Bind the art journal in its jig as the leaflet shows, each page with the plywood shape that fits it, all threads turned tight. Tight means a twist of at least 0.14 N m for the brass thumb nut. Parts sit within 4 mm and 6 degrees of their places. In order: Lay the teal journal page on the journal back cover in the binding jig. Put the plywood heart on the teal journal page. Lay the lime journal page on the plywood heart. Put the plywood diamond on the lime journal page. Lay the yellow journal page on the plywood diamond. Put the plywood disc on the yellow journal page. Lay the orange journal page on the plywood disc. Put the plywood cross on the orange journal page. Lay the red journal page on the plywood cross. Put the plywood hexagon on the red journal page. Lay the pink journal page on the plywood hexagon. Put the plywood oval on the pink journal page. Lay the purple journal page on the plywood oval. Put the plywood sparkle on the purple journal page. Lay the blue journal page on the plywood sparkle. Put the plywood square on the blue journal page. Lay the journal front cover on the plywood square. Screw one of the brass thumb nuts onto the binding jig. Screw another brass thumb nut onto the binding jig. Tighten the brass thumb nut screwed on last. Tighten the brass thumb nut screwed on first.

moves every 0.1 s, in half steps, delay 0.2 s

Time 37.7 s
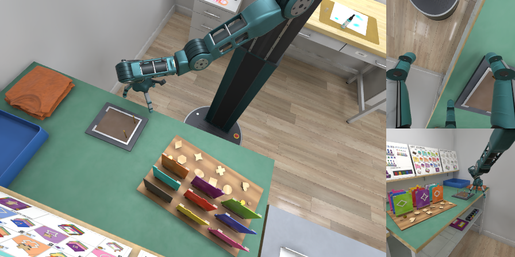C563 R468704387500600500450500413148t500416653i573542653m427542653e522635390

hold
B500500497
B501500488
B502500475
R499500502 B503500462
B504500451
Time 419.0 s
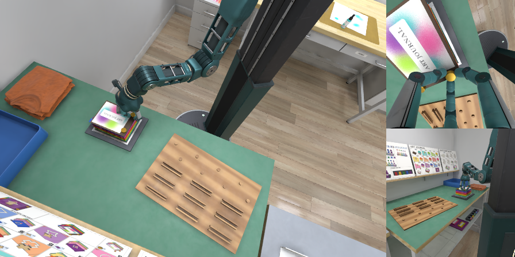C563 R462695357500600500597500523019t500482652i516509652m485509652e532650396

R500500500502616501500t500508496i489494494m512493493
R500500500502618501500t500510495i488493493m513492492
R500498500500618500500t500510496m513493493
R500498500500590500500t500504498i495497497m506497497
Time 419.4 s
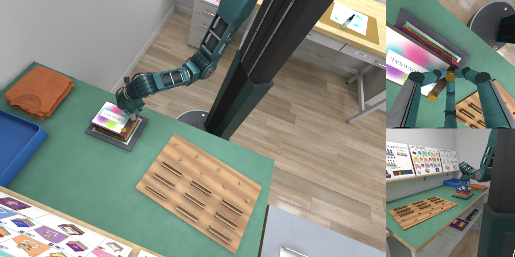C563 R462695357500600500588500452016t500482651i514508651m487508651e526647389

R500498500501550498500t500499500i501500500m499500500
R500498500501488498500
R500500500500430500500t500498500i501501500m499501500
R502500501500394500500t500498500i501501500m498501500
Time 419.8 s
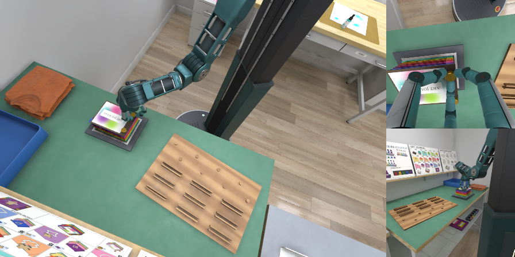C563 R462695356500600500552500415019t500481652i515509651m486508652e522644384

R501500502500382500500t500498501i502501501m499500501
R499500502499382502500t500500501i500500501m501500500
R500500500499384502500t500505498i494496497m507496497
R498498499498410501500t500503500i498499500m502499500
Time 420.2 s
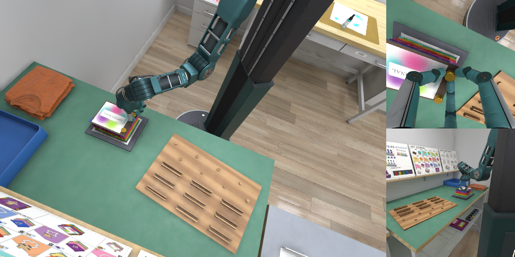C563 R462695357501600500596499472023t500479652i517510652m484509652e530649393

R498498501498450501500i500500501m499501501
R500500500498512501500t500503499i496498498m505497498
R502502501500570500500t500508496i489494494m512493493
R500500500500606500500
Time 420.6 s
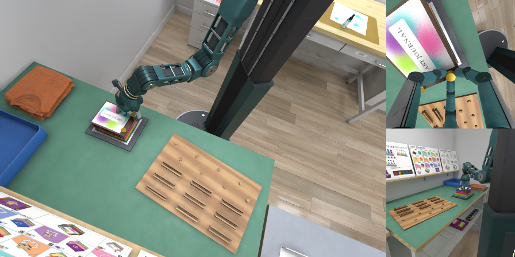C563 R462695357500600500597500523020t500481652i516509652m485509653e532650396

R498500499500618500500t500509496i490494495m511493494
R500500500500618500500t500510495i488493494m513493493
R500498500500616500500m512493493
R500498500502590501500t500504498i495497497m506497497
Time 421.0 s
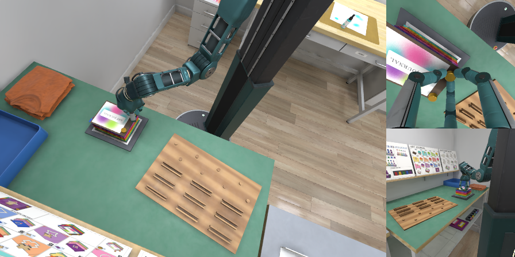C563 R462695357500600499588500452016t500483651i514508651m486508651e527647389

R500498500502552499500t500499500i501500500m499500500
R500498500501490498500i501501500
R500500500501428498500t500498500i501501500m499501500
R502500501500392500500t500498500i501501500m498501500
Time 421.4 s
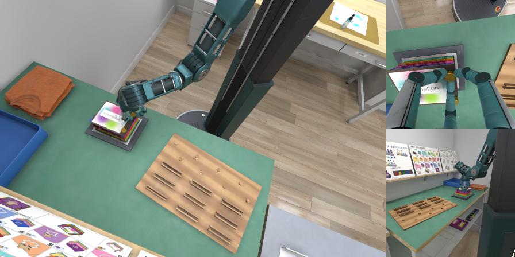C563 R462695356500600500552500414019t500481651i515509651m485508652e522644384

R501500502500382500500t500498501i502501501m500500501
R499500502498382501500t500500501i500500501m501500500
R498500499498384501500t500505498i494496497m507496496
R498500499498410501500t500511495i486492493m514492492
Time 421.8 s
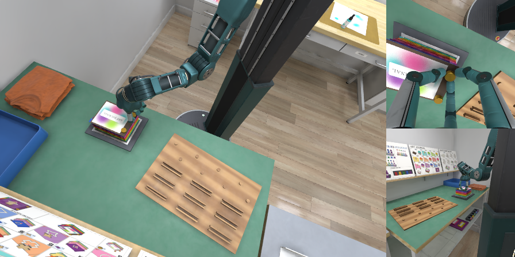C563 R462695357501600501596499472023t500479652i517510652m484509652e530649393

R498498499499448502500t500512495i485491492m515491492
R500498500499512502500t500509496i487493493m514492493
R500498500498572499500t500508497i489494494m512493494
R500498500498606499500t500506498i492495496m509495495
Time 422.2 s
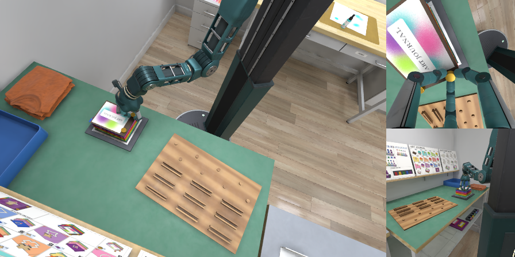C563 R462695357500600501597500523016t500483651i514508651m487508651e532650396

R500498500500616500500t500507497i490495495m511494494
R500500500502618501500t500509496i489494494m512493493
R500500500502618501500
R500498500502590501500t500504498i495497497m506497497
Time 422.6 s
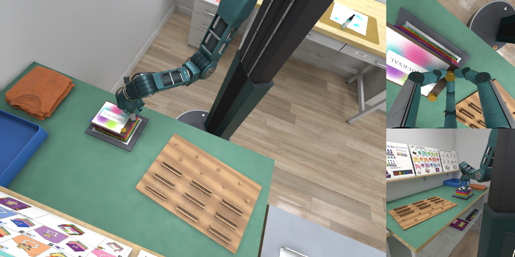C563 R462695357500600499588499452017t500482651i514508651m487508651e526647389

R500498500500550500500t500499500i501500500m499500500
R502498501501488498500
R502500501501430498500t500498500i501501500m499501500
R502500501500394500500t500498500i501501500m498501500
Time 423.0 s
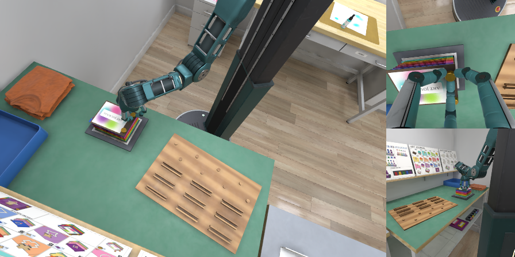C563 R461695356500600500552500415019t500481652i516509651m486508651e522644384

R501500502500382500500t500498501i502501501m498501501
R499498502500380500500i498499501
R498500499498382501500
R498500499498410501500i497498500
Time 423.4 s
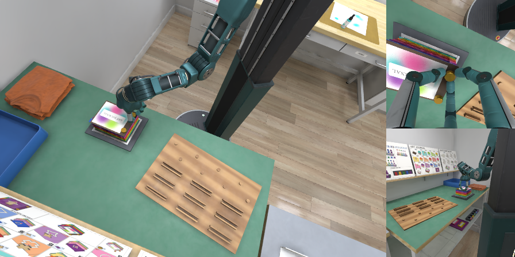C563 R462695357501600501596499472023t500478652i517510652m484509652e530649393

R498500499498450501500t500505498i496498498m505497498
R498498499498512501500t500510496i490495494m512493494
R501500498498572501500t500513494i485491491m516491491
R501500498500606500500t500509496i488493493m513493493
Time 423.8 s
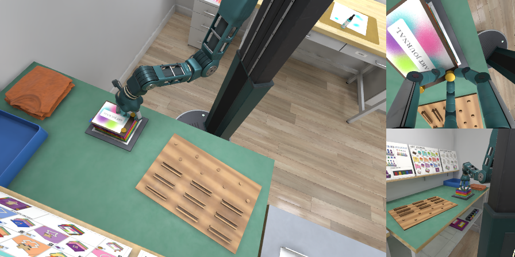C563 R462695357501600500597499523019t500481652i515509652m485509652e532650396

R498498499500616500500t500510496i487493493m513492493
R498498499502618501500
R500498500502618501500t500510495
R500498500502592501500m514492492
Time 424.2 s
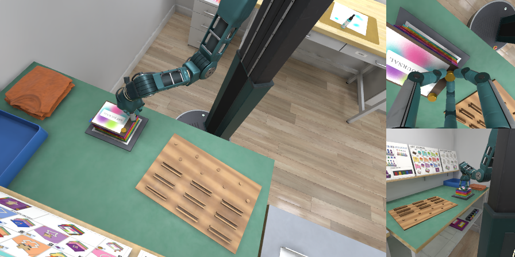C563 R462695357500600499588499452016t500482651i514508651m487508651e527647389

R500498500501554498500
R500498500501522498500
hold
hold
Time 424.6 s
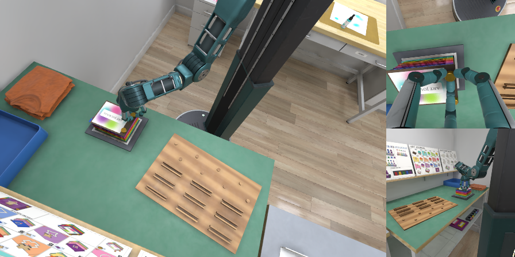C563 R462695356500600500550500413016t500482651i514508651m487508651e521643384

Rt500509496m513493493
Rt500506498i492495496m509495496
hold
R501496502m509495495
Rt500507497
Ri491495495m510495494
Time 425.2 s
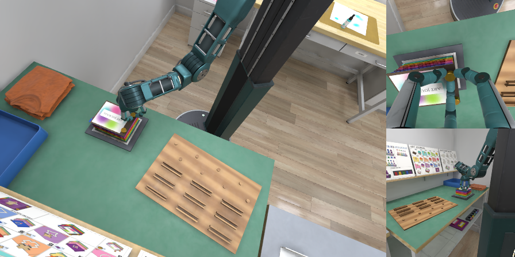C563 R462695356500600500549500413017t500482652i514508651m486508652e521643384

Rt500508496i489494494m512494493
Rt500510495i488493493m513493492
Rt500506497i492495495m509495495
Rt500501500i498499499m502499499
R502498501500484500500t500499500i501500500m499500500
R502498501500444500500t500498500i501501500m499501500
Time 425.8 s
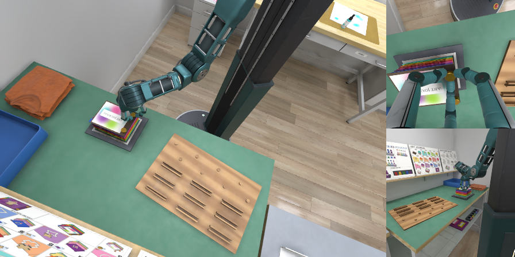C563 R462695357500600500549500413017t500482651i514508651m486508651e521643384

R502500501500406500500t500498500i502501500m499501500
R502500501500388500500t500498500m499501500
R499500502500384500500t500499501i498499501m502499501
R499500502498382501500t500503499i497498499m503498499
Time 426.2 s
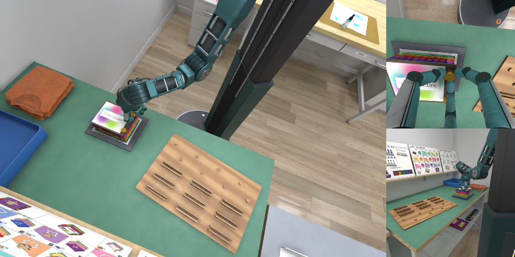C563 R462695356501600500583500444022t500479652i516509652m484509652e527647390

R500500500498394501500t500500501i501500500m500500501
R498500499499428502500t500504500i501500500
R498500499499478502500t500502499i497498499m503498499
R500500500498544499500t500507497i490494496m510494495
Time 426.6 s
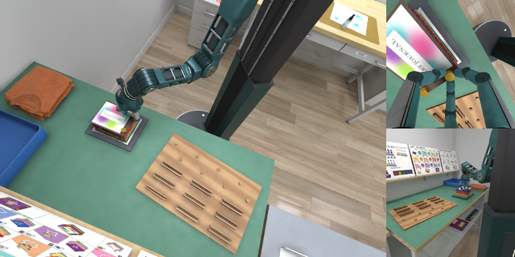C563 R462695357500600500598500517021t500479652i516509652m485509652e532650397

R502500501498592499500t500507496i488493494m512493493
R500500500500614500500t500508496i490494495
R500500500502618501500t500509496i489494494m512493493
R498498499502618501500t500510495i488493493m513492492
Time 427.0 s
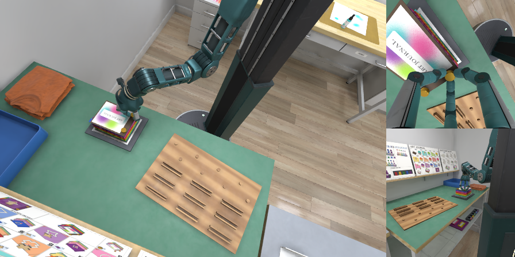C563 R462695357500600499598500482017t500481652i514508651m486508652e530649392

R500498500500606500500t500507497i492495496m509494495
R499498502500572500500t500501499i498499499m502499499
R499498502501522498500t500499500i501500500m499500500
R500498500501456498500t500498500i501501500m499501500
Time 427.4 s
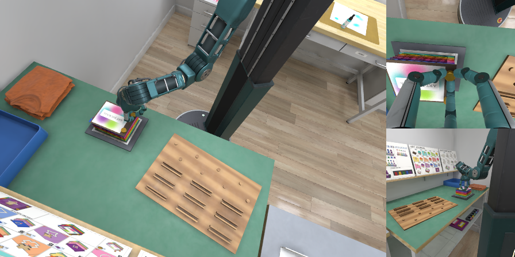C563 R462695356499600499557500418017t500482651i514508651m486508652e522644384

R502500501500408500500t500498500i501501500m499501500
R502500501500386500500t500498500i501501500
R499500502500382500500t500502501i501501501m502499501
R500500500499382502500
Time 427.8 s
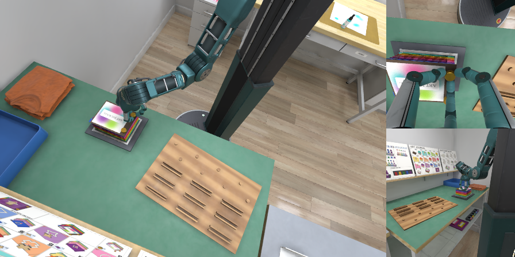C563 R462695357500600500582500443022t500479651i516509652m484509652e527647390

R500500500498394501500t500503501
R500500500498428501500t500501500i499499500m502499499
R500500500498478501500t500506497i492496496m508495495
R500500500500542500500t500510495i487492493m514492492
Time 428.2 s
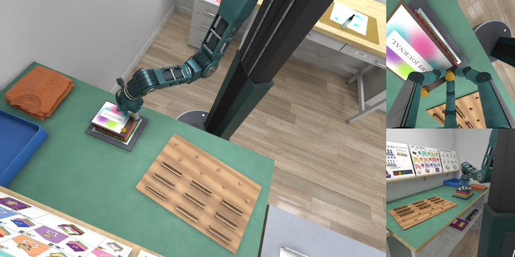C563 R462695357500600501598500517021t500481653i517510653m485509653e532650397

R500500500500592500500t500508496i489494494m513493493
R500500500500614500500t500509496
R500498500500618500500t500510496i489494495m514492493
R500498500500618500500t500511495i488493494m515491492
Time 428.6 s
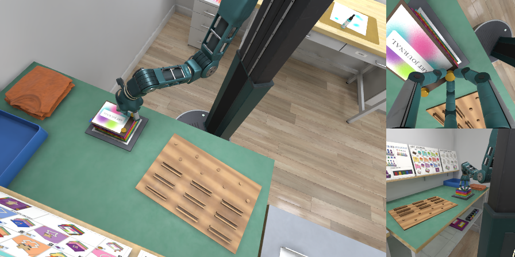C563 R462695357500600500598500481017t500482652i514508651m486508652e530649392

R500498500502608501500t500507497i492495496m510494495
R500498500502572501500t500501499i498499499m502499499
R502498501500522500500t500499500i501500500m499500500
R502498501501456498500t500498500i501501500m499501500
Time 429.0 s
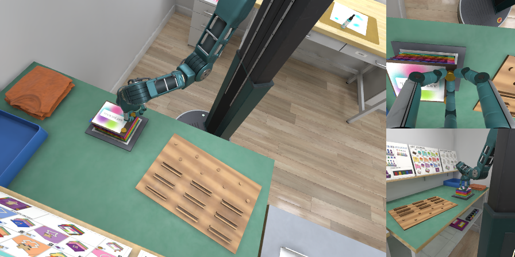C563 R462695357500600500557500418017t500482652i514508652m486508652e522644384

R502500501501408498500t500498500i501501500m498501500
R502500501500386500500t500498500i502501500
R499500502498382501500i498499501m502499500
R499500502498382501500t500504499i496498498m506497497
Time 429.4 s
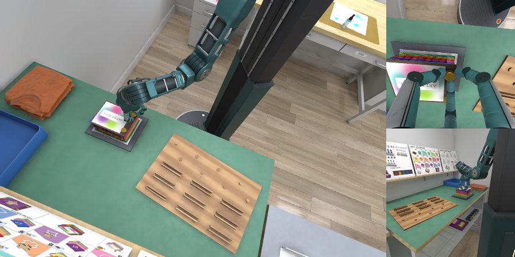C563 R462695356501600500582500443022t500479652i516509652m484509653e527647390

R498500499499394502500t500500501i500500501m501499499
R498498499499428502500t500504500i501500500
R498498499498476501500t500503499i495497498m505497498
R500500500498542499500t500508496i488493494m512493494
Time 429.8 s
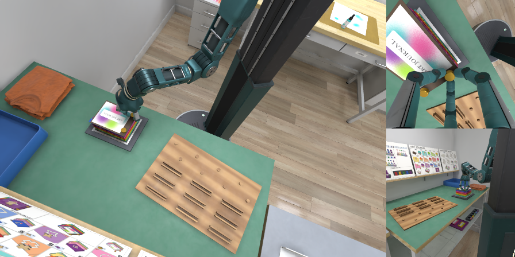C563 R462695357500600501599500517021t500479653i516509652m485508652e532650396

R500502500500592500500t500511494i483490490m517490490
R498500499500614500500i485492492m516491491
R498500499500618500500
R500498500502618501500
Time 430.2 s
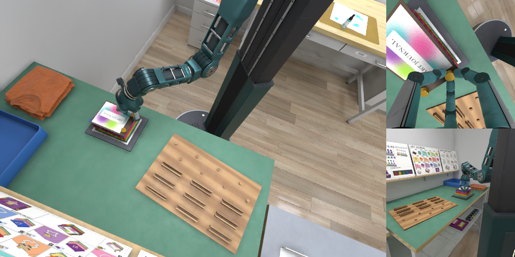C563 R462695357500600500598500482016t500482651i513508651m487508652e530649392

R500498500502606501500t500506497i491495495m510494495
R499498502502572501500t500502499i498499499m503498499
R499498502500522500500t500499500i501500500m499500500
R500500500500458500500i501501500m499501500
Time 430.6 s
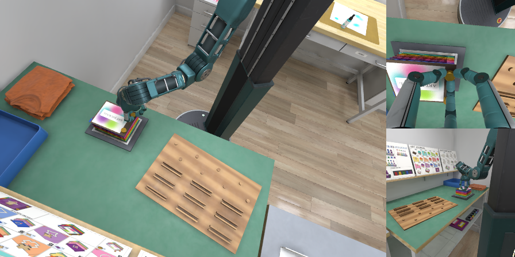C563 R462695356500600500557500418017t500481651i514508652m486508652e522644384

R502500501501408498500t500498500m499501499
R502500501500386500500t500498500i501501500m499501500
R499500502500382500500m500500501
R500500500500382500500t500504499i494497498m506496498
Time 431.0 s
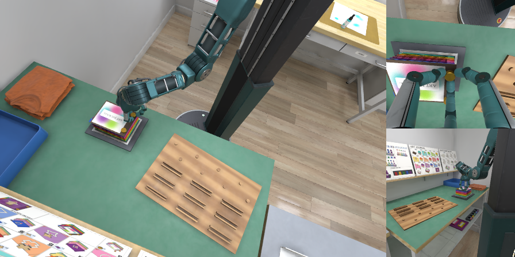C563 R462695357501600500582500443021t500479652i515509652m485509652e527647390

R498500499498394501500t500499501i501500500m500500501
R498500499498428501500t500503501i501500501
R500498500498478501500t500502499i496498498m505497498
R500500500498542499500t500507496i489493494m512493493
